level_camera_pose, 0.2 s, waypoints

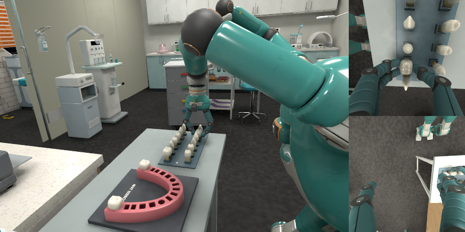R 210 139 1011, 0 100 0, -30 0 -95, 126, tips 0 -75 146, 12 74 147, -12 74 147. L 71 346 779, 0 100 0, -95 0 30, 22, tips 0 19 146, 12 -21 147, -12 -20 147. Base. Camera 391, -2 34 94, 100 6 0
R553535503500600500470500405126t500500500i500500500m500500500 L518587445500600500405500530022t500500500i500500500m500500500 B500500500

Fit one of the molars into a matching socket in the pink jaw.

L518585445500600500405500530008t500496498i500502499m500503500
